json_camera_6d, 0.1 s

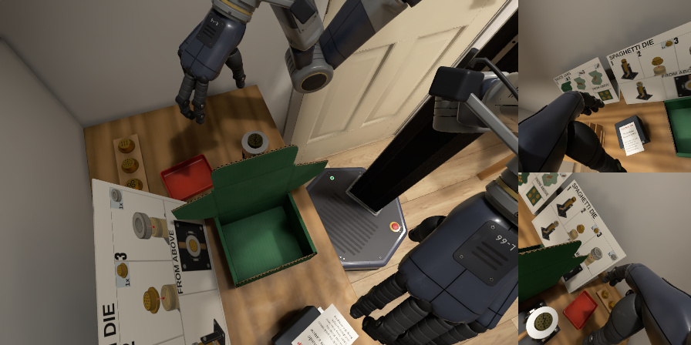R -72 -130 495, -4 44 90, -69 64 -34, 91, tips 15 -7 124, 24 97 126, 6 101 125, -10 40 67, -21 39 61. L 150 113 318, -4 43 90, 68 -65 34, 96, tips 15 12 123, 21 -106 124, 4 -106 125, -13 -107 122, -28 -104 102. Base. Camera 716, 4 -43 -90
{"right": {"position": [-0.072, -0.130, 0.495], "rotation": [0.721, 0.635, -0.277, -0.692, 0.638, -0.338], "gripper": 0.091, "thumb": [0.015, -0.007, 0.124], "index": [0.024, 0.097, 0.126], "middle": [0.006, 0.101, 0.125], "ring": [-0.010, 0.040, 0.067], "little": [-0.021, 0.039, 0.061]}, "left": {"position": [0.150, 0.113, 0.318], "rotation": [-0.735, -0.623, 0.268, 0.677, -0.651, 0.344], "gripper": 0.096, "thumb": [0.015, 0.012, 0.123], "index": [0.021, -0.106, 0.124], "middle": [0.004, -0.106, 0.125], "ring": [-0.013, -0.107, 0.122], "little": [-0.028, -0.104, 0.102]}, "base": [0.000, 0.000, 0.000]}

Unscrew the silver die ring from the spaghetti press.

{"right": {"position": [-0.066, -0.127, 0.501], "rotation": [0.645, 0.698, -0.312, -0.764, 0.568, -0.307], "gripper": 0.081, "thumb": [0.015, -0.001, 0.124], "index": [0.024, 0.093, 0.126], "middle": [0.006, 0.096, 0.125], "ring": [-0.010, 0.040, 0.066], "little": [-0.021, 0.039, 0.060]}, "left": {"position": [0.150, 0.113, 0.318], "rotation": [-0.735, -0.623, 0.268, 0.677, -0.651, 0.344], "gripper": 0.096, "thumb": [0.015, 0.012, 0.123], "index": [0.021, -0.106, 0.124], "middle": [0.004, -0.106, 0.125], "ring": [-0.013, -0.107, 0.122], "little": [-0.028, -0.104, 0.102]}, "base": [0.000, 0.000, 0.000]}
